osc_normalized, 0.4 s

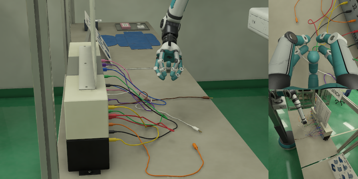R 411 -254 200, 16 74 -66, 47 -64 -61, 29, tips 0 -24 147, 23 -8 147, 12 17 146, 13 -17 93, -19 -7 147. Base. Camera 728 1259 716, -11 -93 -35, -99 12 0

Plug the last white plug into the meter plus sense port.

[-0.346, 0.212, -0.440, 0.002, 0.000, 0.652, 0.64, 0.000, 0.000, 0.000, 0.000, 0.000, 0.000, 0.000, 0.000, 0.000, 0.000, 0.000, 0.000, 0.000, 0.000, 0.000, 0.000, 0.000, 0.000]
